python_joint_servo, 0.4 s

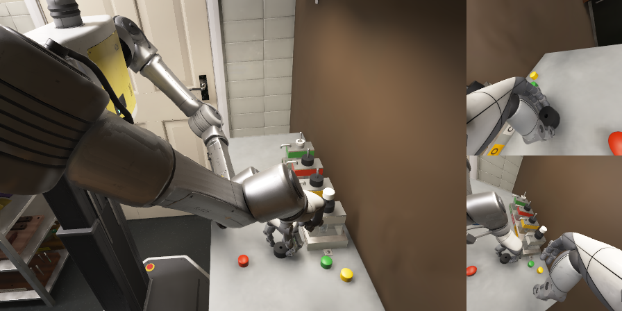R joints 97 84 -137 120 38 -4 48, 552 -341 1100, 0 0 -100, 71 71 0, 52, tips 13 16 134, 26 85 135, 7 85 135, -11 44 71. L joints 42 -1 -77 72 7 -60 62, 546 -207 876, 0 0 -100, -87 50 0, 39, tips 14 -21 134, 26 -76 135, 7 -76 135, -11 -43 71. Torso joints 922. Base. Camera 431 -769 1615, -1 82 -57, 100 -3 -7
right.servo_j([1.690, 1.466, -2.390, 2.094, 0.669, -0.074, 0.839])
right.gripper.move(0.052)
right.move_thumb(0.013, 0.016, 0.134)
right.move_index(0.026, 0.085, 0.135)
right.move_middle(0.007, 0.085, 0.135)
right.move_ring(-0.011, 0.044, 0.071)
left.servo_j([0.731, -0.014, -1.341, 1.255, 0.131, -1.040, 1.074])
left.gripper.move(0.039)
left.move_thumb(0.014, -0.021, 0.134)
left.move_index(0.026, -0.076, 0.135)
left.move_middle(0.007, -0.076, 0.135)
left.move_ring(-0.011, -0.043, 0.071)
torso.move(0.922)
base.move(0.000, 0.000, 0.000)

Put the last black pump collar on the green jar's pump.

right.servo_j([1.691, 1.466, -2.391, 2.095, 0.669, -0.074, 0.839])
left.servo_j([0.746, -0.007, -1.268, 1.402, 0.120, -1.253, 1.123])
left.gripper.move(0.023)
left.move_thumb(0.015, -0.034, 0.132)
left.move_index(0.025, -0.070, 0.134)
left.move_middle(0.007, -0.071, 0.133)
left.move_ring(-0.011, -0.044, 0.066)
